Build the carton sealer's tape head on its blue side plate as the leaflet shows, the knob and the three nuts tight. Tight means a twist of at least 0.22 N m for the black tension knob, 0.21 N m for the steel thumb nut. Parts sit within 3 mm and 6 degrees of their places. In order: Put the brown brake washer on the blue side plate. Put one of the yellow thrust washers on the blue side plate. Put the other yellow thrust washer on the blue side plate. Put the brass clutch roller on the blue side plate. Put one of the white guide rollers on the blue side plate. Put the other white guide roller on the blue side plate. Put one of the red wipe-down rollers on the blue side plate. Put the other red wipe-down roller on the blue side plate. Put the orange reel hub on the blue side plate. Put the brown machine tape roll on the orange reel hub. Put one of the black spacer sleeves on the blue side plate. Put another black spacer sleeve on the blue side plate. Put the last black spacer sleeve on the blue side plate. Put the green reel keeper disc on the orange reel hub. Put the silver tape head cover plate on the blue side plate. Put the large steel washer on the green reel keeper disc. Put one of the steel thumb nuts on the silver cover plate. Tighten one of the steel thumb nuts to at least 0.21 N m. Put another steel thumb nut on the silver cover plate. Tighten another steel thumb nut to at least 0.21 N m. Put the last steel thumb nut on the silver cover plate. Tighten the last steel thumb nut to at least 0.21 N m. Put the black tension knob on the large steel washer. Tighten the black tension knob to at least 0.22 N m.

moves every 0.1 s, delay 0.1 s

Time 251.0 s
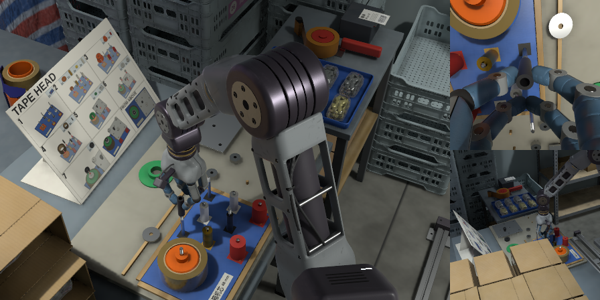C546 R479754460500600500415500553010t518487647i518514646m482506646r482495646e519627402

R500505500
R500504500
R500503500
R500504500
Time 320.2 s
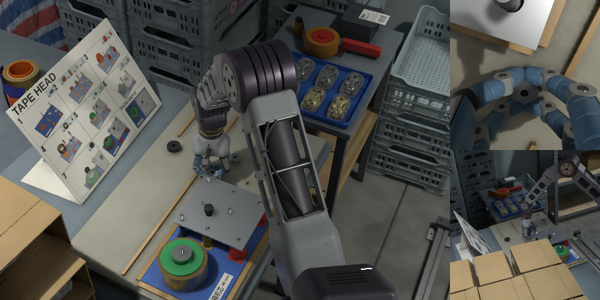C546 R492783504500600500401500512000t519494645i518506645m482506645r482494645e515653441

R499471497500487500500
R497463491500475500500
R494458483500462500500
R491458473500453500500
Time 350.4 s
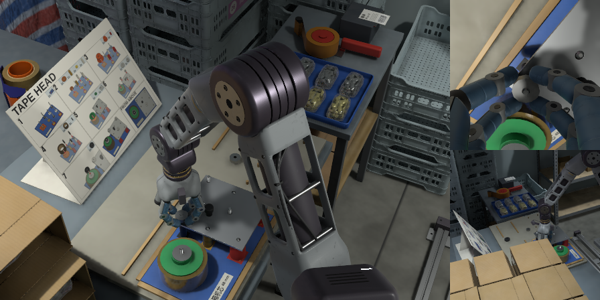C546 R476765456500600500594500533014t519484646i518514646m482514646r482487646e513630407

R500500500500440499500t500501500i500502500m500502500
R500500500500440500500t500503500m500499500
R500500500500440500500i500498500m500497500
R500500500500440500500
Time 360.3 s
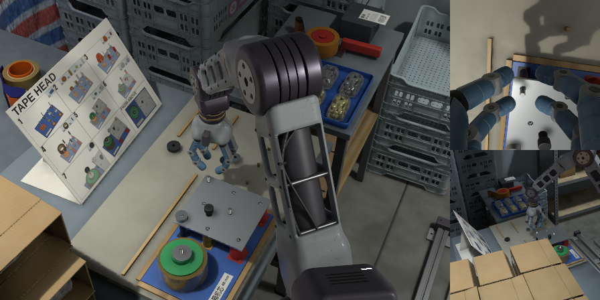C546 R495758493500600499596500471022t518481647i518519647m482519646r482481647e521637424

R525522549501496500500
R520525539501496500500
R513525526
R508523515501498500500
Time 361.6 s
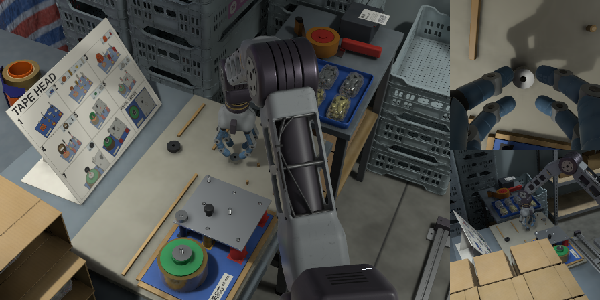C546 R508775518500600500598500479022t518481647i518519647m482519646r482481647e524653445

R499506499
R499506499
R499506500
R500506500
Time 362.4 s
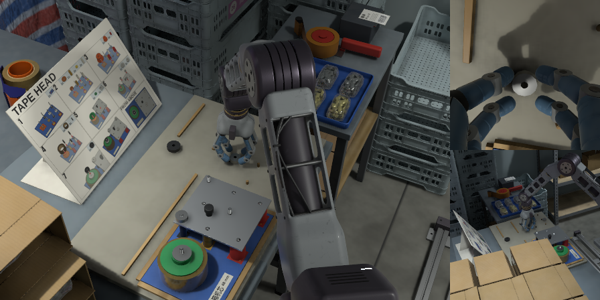C546 R508780517500600500598500479022t518481647i518519647m482519646r482481647e524656447

R500506500
R500506500
R500506500
R500505500
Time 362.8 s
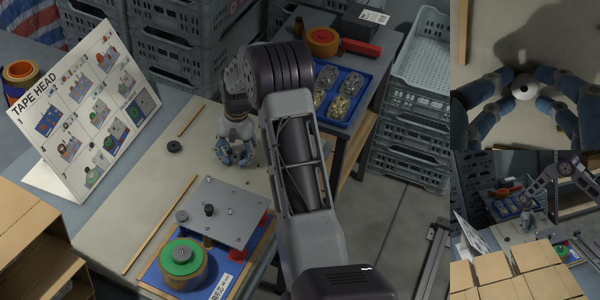C546 R508783517500600500598500479022t518481647i518519647m482519646r482481647e523657448

hold
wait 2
Rt500504500i500495500m500497500r500504500
Rt500506500i500494500m500495500r500506500
Ri500494500
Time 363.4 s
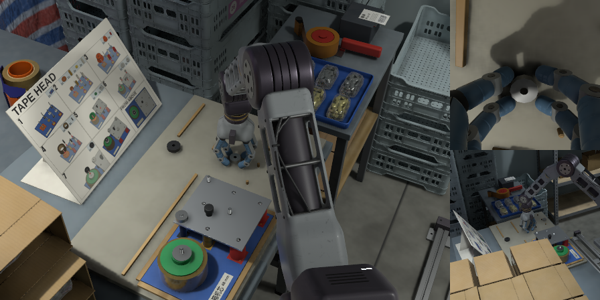C546 R508783517500600500598500479020t518482647i518518647m482519646r482482647e523657448

Rt500506500i500494500m500495500r500506500
Rt500506500i500494500m500495500r500506500
Rt500506499i500494499m500495500r500506499
Rt500500499i500499499m500495500r500501499
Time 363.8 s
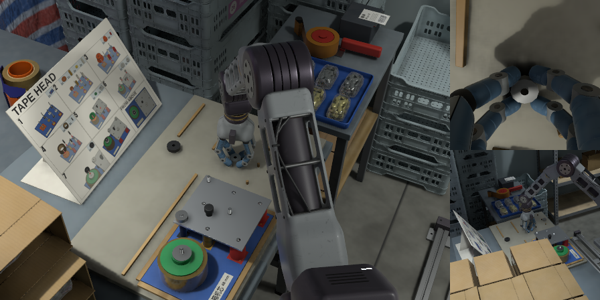C546 R508783517500600500598500479008t518488647i518512647m482514647r482487647e523657448

Rm500495500
Rt500505498i500492497m500495498r500506498
Rt500510497i500487495m500492496r500513495
Ri500487495r500514495
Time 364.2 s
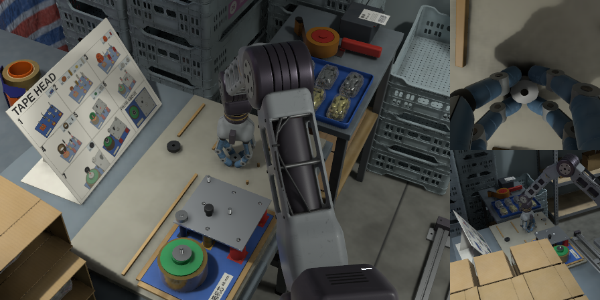C546 R508783517500600500598500479006t518490646i518511647m482509647r482488647e523657448

Rm500493496
Ri500490496m500492497
hold
hold
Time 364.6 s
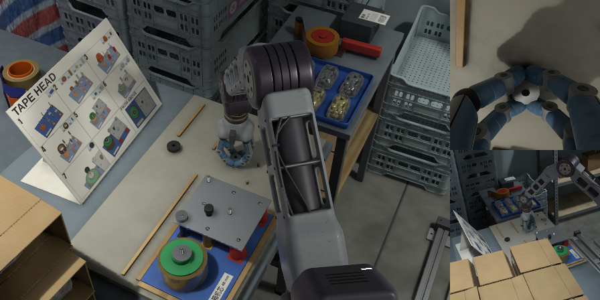C546 R508783517500600500598500479000t519494646i518507646m482508645r482494645e523657448

R500493500
R500486500500498499500
R500480499500490499500
R500479497500480500500
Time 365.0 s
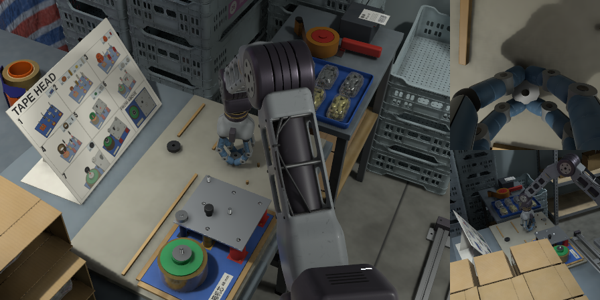C546 R508781517500600500598500480000t519494646i518507646m482507646r482494645e523656447

R500478495500466500500
R499479492499455500500
R499480489499450499500t499507497i500488495m500491496r500510496
R499482486500449500500t499508496i500487494m500489495r500511495
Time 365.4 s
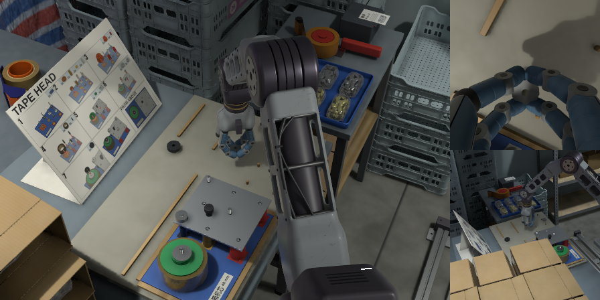C546 R507772515500600500597500524000t519494646i518507646m482507646r482494645e524651442

R499484483500448500500t499509496i500485493m500488494r500513494
R499485482500448500500
R498487481500448499500
R498489480500449499500
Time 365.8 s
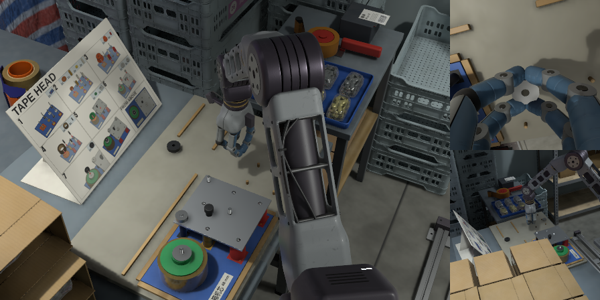C546 R507765509500600500556500583000t519494646i518507646m482507645r482494645e525644436

R499490479499449499500
R500490479499449500500
R499492479500448500500
R498493479500448500500
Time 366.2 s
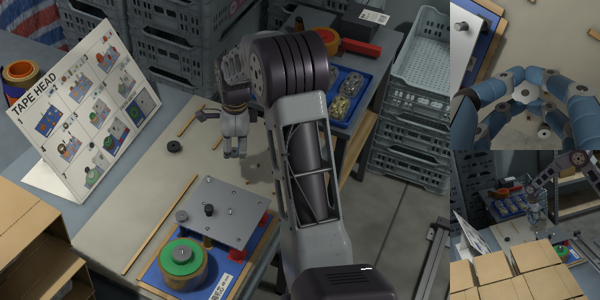C546 R507761500500600500486500599000t519494646i518507646m482507645r482494645e525639428

R498494478499448499500
R498495477499449499500
R499496477500449500500
R499496478500449500500
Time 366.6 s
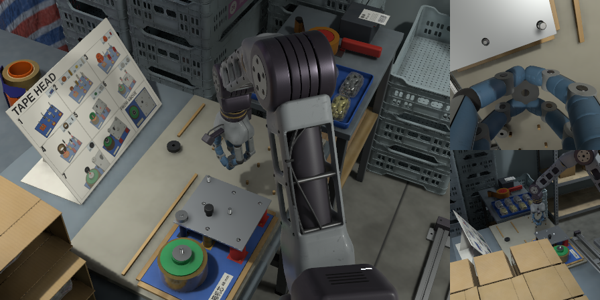C546 R506758491501600500423501564000t519494646i518507646m482507645r482494645e526634422

R499496478500448500500
R498497477499448499500
R498498477500449499500
R498499477500449500500
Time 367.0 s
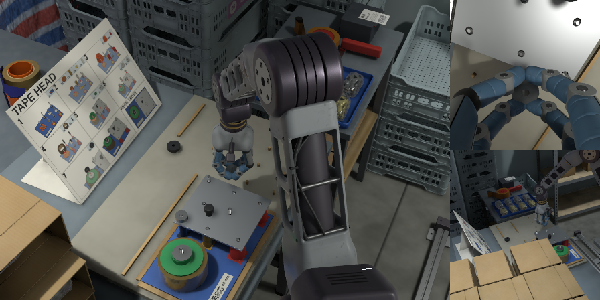C546 R505757483500600500400500505000t519494646i518507646m482507645r482494645e527630415

R499499477500449500500
R499500477499448499500
R498501477500448499500
R499502478500449500500
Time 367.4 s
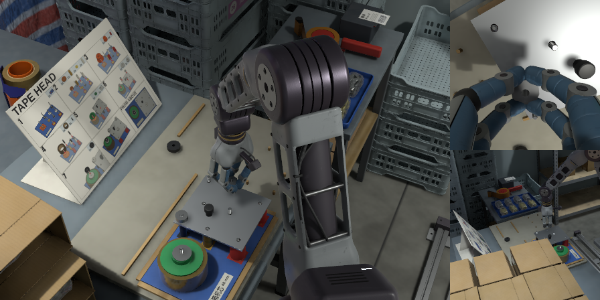C546 R505756472500600500429500430000t519494646i518507646m482507645r482494645e527628408

R499503480500454500500
R499503482499461500500
R499503486499469500500
R499504490500477500500
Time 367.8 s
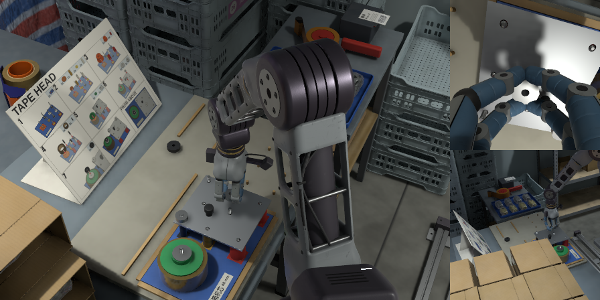C546 R504758464500600500486500401000t519494646i518507646m482507645r482494645e528626403

R499505492500488500500t500508496i500488494m500490495r500511495
R500505494500496500500t500506498i500490496m500493497r500508497
hold
R500502499
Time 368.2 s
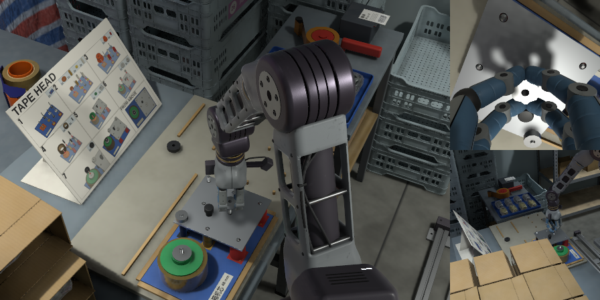C546 R504759460500600500508500400000t519494646i518507646m482507645r482494646e528625403

Rt499507497m500492497r500509496
hold
hold
R500502501
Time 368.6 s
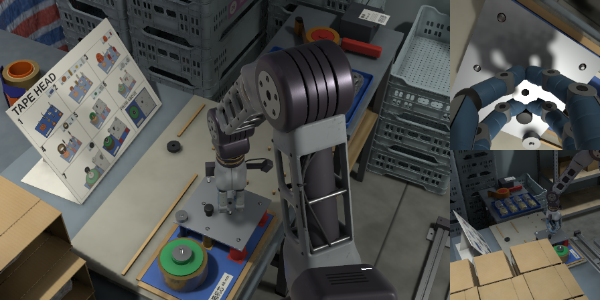C546 R504760460500600500508500400000t519494646i518507646m482507646r482494646e528625403

R500504501
R500505501
R500504500
R500505500
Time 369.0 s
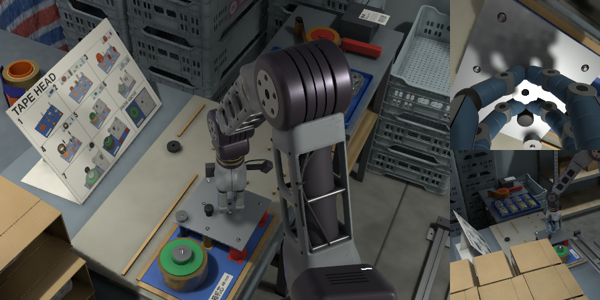C546 R504761460500600500508500400000t519494646i518507646m482507646r482494646e527626404

R500505500
R500505500
R500504500
R500505500
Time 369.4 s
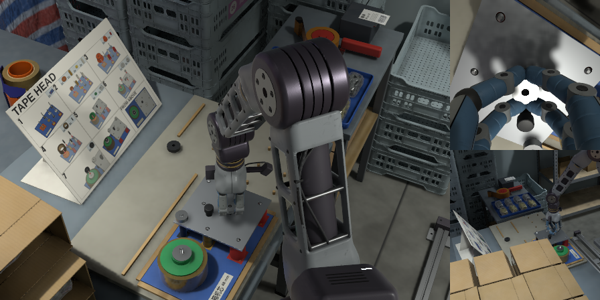C546 R504763460500600500508500400000t519494646i518507646m482507646r482494646e526627406

R500505500
hold
R500500500t499508496i500487494m500490495r500511495
Rm500489495r500512495
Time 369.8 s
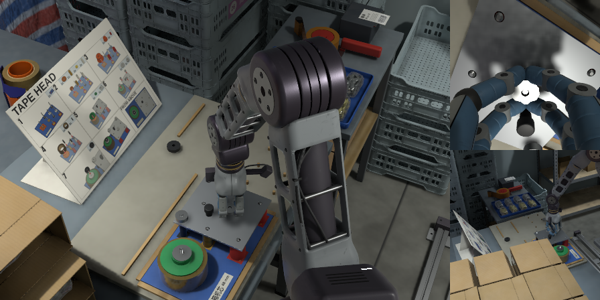C546 R504765460500600500508500400000t519494646i518507646m482507646r482494646e526627407

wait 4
R501500499500510500500t499507497i500489495m500492496r500509496
R501500499500523500500
R500500499500538500500i500488495m500491496r500510496
R500500499500549500500t500509496i500487494m500489495r500512495
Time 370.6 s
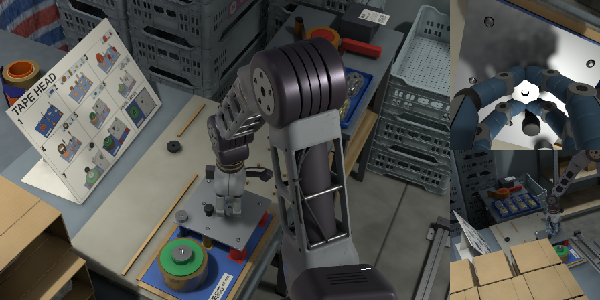C546 R504765460500600500487500401000t519494646i518507646m482507646r482494646e526627407

R500500499500554500500t500510495i500486493m500488494r500513493
R500500500500555501500i500485493m500487494r500514493
R500500500500555501500
R500500499500555500500
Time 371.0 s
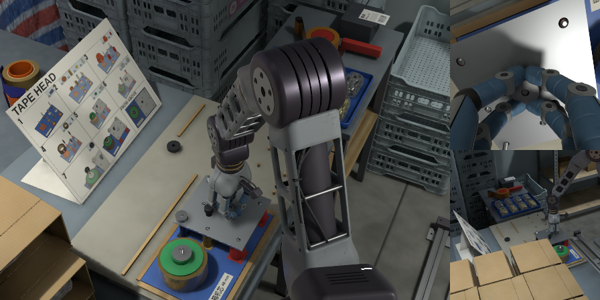C546 R504765460500600500422500437000t519494646i518506646m482507646r482495646e526627407

R500500499500554500500t499509496i500487494m500489495r500512494
R500500499500554500500t499510495i500485493m500487494r500513493
R500500500500555501500
R500500500500555501500
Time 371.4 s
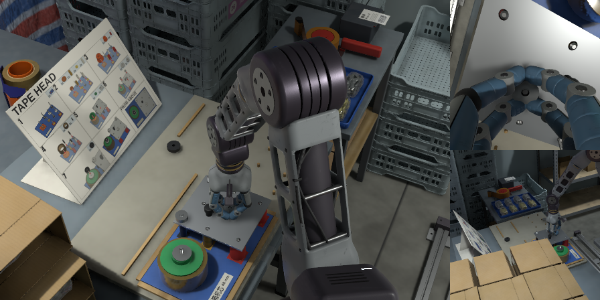C546 R504765460501600500400501510000t519494646i518506646m482507646r482495646e526627406

R500500500500554501500
R500500500500554500500
R500500500500555500500
R499500500500555501500t499509496i500487494m500488495r500512495
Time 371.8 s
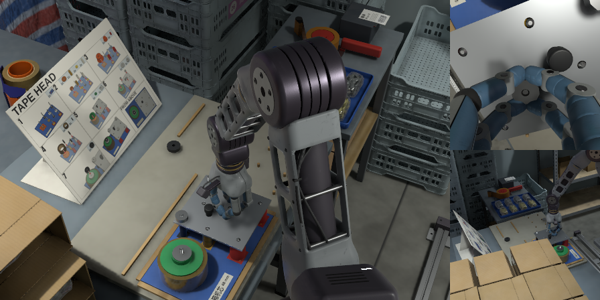C546 R504765460501600500436500577000t519494646i518506646m482507646r482495646e526627407

R500500500500554501500t499510496i500485493m500487494r500513494
R500500500500554500500
R500500500500554500500t499510495
R500500500500555501500
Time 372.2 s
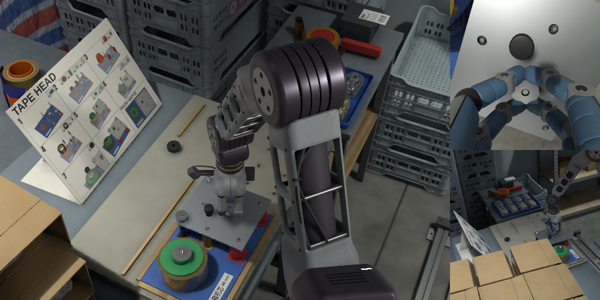C546 R504765460501600500508500600000t519495646i518506646m482507646r482495646e526627407

R500500500500555501500
R500500500500555500500
R500500500500554500500
R500500500500554500500
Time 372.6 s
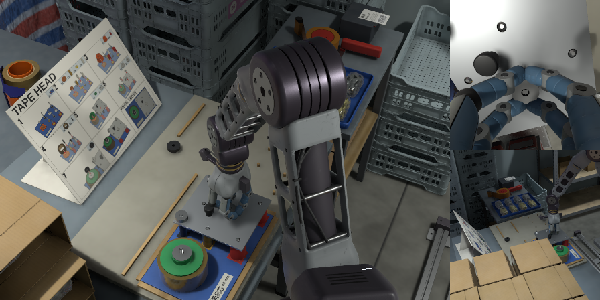C546 R504765460500600500576500565000t519495646i518506646m482507646r482495646e526627407

R500500500500554500500
R500500500500551500500
R500500500500533501500
R500500500500513500500t499509496i500487494m500489495r500511495
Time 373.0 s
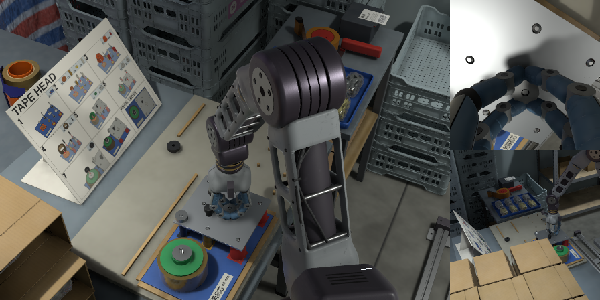C546 R504765460501600500600499498000t519495646i518506646m482507646r482495646e526627407

Rt499507497i500489495m500491496r500509496
R500500500500500500500
hold
hold
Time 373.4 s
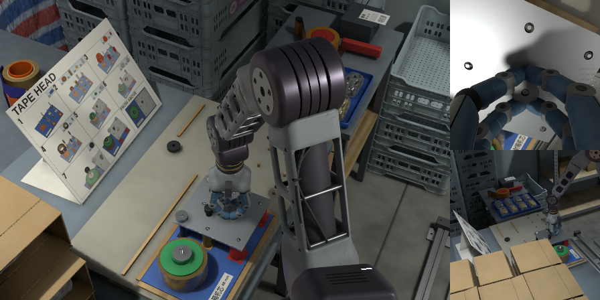C546 R504765460500600500600500494000t519494646i518507646m482507646r482494646e526627407

R500500500500499500500
Rt499503498i500494497m500495498r500505498
R500497499500499500500t499495499i500503499m500503499r500496499
R500494499500498500500t499490500i500509500m500509500r500490500
